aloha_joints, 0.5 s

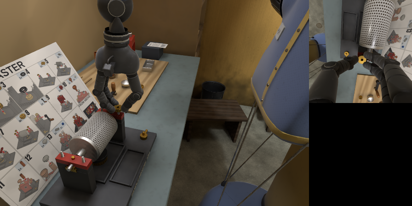R joints 129 -3 -120 110 -48 24 -157, 600 188 953, 3 0 -100, 100 -2 3, 12, tips 0 -17 177, 15 18 177, -15 18 178. Torso joints 605. Camera 420 673 1293, 13 -83 -55, -98 -18 3
[2.249, -0.048, -2.101, 1.927, -0.837, 0.422, -2.735, 0.08, 0.000, -0.017, 0.177, 0.015, 0.018, 0.177, -0.015, 0.018, 0.178, 0.605]

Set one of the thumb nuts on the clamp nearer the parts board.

[2.244, -0.050, -2.104, 1.927, -0.835, 0.417, -2.735, 0.00, 0.000, -0.011, 0.174, 0.015, 0.015, 0.176, -0.015, 0.013, 0.176, 0.605]
